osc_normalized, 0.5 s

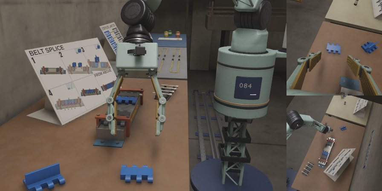R 841 -453 99, 52 6 -85, 11 -99 0, 109. Base. Camera 1524 -334 433, -94 -14 -32, -14 99 0

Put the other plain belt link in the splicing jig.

[0.233, 0.067, -0.067, 0.004, 0.003, 0.021, -0.23, 0.000, 0.000, 0.000]
